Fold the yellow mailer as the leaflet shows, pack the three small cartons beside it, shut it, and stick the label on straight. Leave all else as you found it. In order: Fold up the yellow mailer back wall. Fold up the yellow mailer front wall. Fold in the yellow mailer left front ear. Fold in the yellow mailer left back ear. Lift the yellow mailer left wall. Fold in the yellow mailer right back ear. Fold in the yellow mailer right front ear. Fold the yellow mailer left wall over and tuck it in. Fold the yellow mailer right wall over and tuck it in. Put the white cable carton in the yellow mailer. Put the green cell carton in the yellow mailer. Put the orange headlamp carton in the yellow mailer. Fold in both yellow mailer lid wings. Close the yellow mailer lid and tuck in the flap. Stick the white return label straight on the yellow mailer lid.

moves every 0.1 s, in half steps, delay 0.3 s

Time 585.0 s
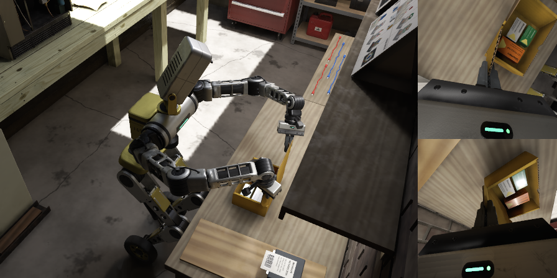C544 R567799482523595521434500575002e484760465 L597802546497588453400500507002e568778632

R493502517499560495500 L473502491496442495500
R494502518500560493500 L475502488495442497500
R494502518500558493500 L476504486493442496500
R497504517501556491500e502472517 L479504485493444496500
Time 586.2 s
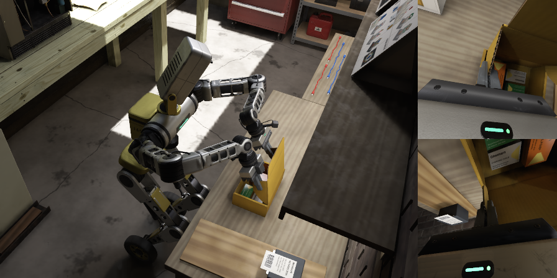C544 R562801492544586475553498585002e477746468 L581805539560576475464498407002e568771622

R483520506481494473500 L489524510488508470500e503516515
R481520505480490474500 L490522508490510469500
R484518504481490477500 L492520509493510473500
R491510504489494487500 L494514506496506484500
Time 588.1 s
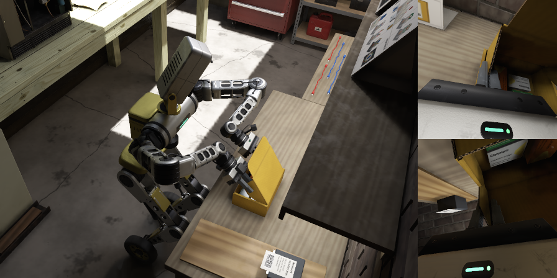C544 R556806496571560463549497587018e473747465 L577812542581545462459497409002e569776624

R479476457498460499500
R487472462499456497505
R500468472498452499500e415548478
R512466479498448499505e445534491
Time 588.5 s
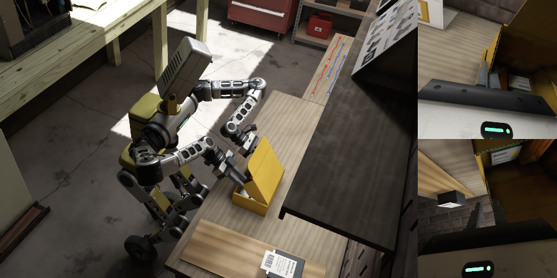C544 R544797494576560475533498594024e449750457 L577812542581545462459497409002e569777624

R522462485497446498500
R528458488498448496500e501526491
R532458493497448498505e526528487
R533462499497442498500e548524489
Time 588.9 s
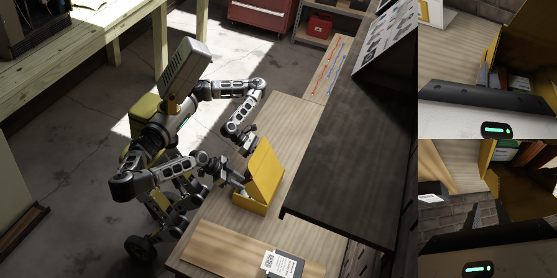C544 R545789489580559504496498600034e436759454 L577812542581545462459497409002e569777624

R538466515498434496505e570514495
R544474547498430496500
R551486576498430496505
R552496593498430496500
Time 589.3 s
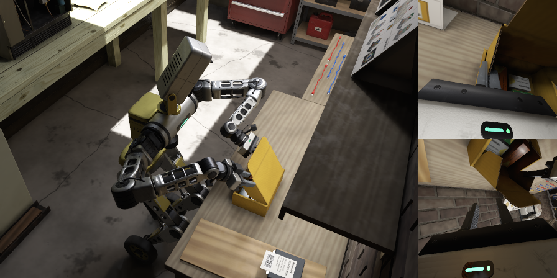C544 R553780487573558537455500589044e446764452 L577812542581545462459497409002e569777624

R543504588499438497500
R515512557499464497500
R489516523
R479518508
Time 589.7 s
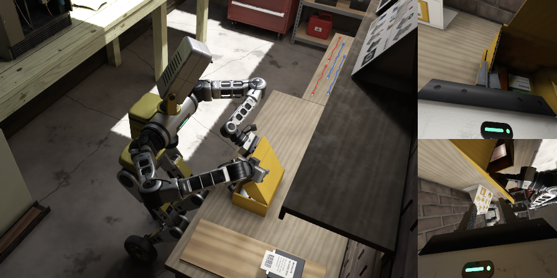C544 R563778504545558568416502554049e472764457 L577812542581545462459497409002e569777624

R482522508
R484526507
R485532505e485504494
R485538505
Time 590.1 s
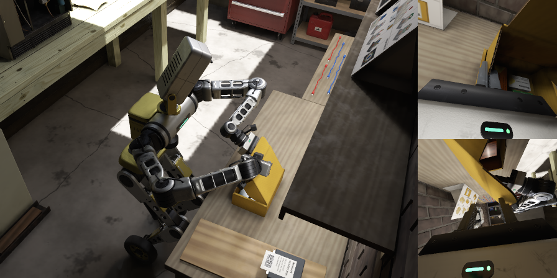C544 R562781510539557572411504545049e471766456 L577812542581545462459497409002e569777624

R488538505
R491538504
R494538503
R501536498
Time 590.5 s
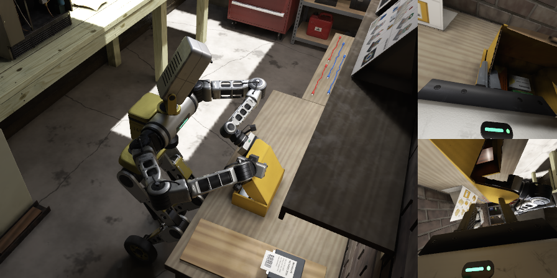C544 R559786512539556573411503546049e468768455 L577813542581544462459497409002e569777624

R509532493
R511528493
R511522493
R510518492
